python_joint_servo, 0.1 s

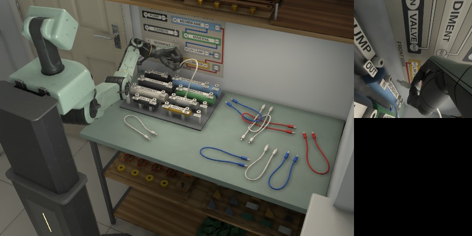R joints -19 58 40 -64 -78 13, 854 32 140, -8 -82 -56, 98 -15 9, 0, tips 22 48 130, 25 65 130, 8 55 75, -14 52 67. Torso joints 557. Base. Camera -627 -809 1249, 65 39 -65, 48 -88 -4
arm.servo_j([-0.331, 1.004, 0.703, -1.120, -1.369, 0.220])
arm.gripper.move(0.000)
arm.move_thumb(0.022, 0.048, 0.130)
arm.move_index(0.025, 0.065, 0.130)
arm.move_middle(0.008, 0.055, 0.075)
arm.move_ring(-0.014, 0.052, 0.067)
torso.move(0.557)
base.move(0.000, 0.000, 0.000)

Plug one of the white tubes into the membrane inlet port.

arm.servo_j([-0.330, 1.003, 0.705, -1.120, -1.369, 0.218])
arm.move_thumb(0.024, 0.061, 0.123)
arm.move_index(0.027, 0.055, 0.125)
arm.move_middle(0.008, 0.054, 0.076)
